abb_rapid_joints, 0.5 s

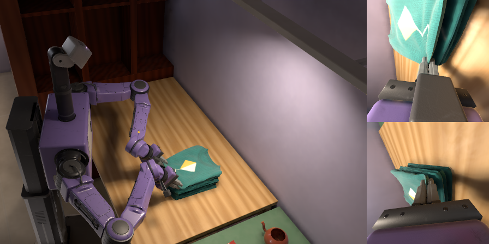R joints 78 62 89 132 -120 -73 -5, 497 -138 864, 64 21 -74, -71 -23 -67, 7. L joints 88 14 80 115 -87 -129 75, 450 2 865, 63 21 -75, -71 -23 -67, 7. Torso joints 676. Base. Camera 245 -1172 2119, 18 75 -64, 98 -17 8
T_ROB_R: MoveAbsJ [77.5,61.7,88.7,132.1,-119.5,-73.0,-5.4], vmax, fine, tool0;
T_ROB_R: g_MoveTo 7.3;
T_ROB_L: MoveAbsJ [87.6,14.0,79.9,115.2,-86.7,-128.7,75.1], vmax, fine, tool0;
T_ROB_L: g_MoveTo 6.8;
Set_torso [676.1];
Set_base [0.0,0.0,0.0];

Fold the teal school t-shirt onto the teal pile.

T_ROB_R: MoveAbsJ [77.4,62.3,88.4,133.2,-120.1,-73.6,-4.7], vmax, fine, tool0;
T_ROB_R: g_MoveTo 5.7;
T_ROB_L: MoveAbsJ [87.7,13.7,79.6,115.7,-86.8,-128.7,75.4], vmax, fine, tool0;
T_ROB_L: g_MoveTo 5.4;
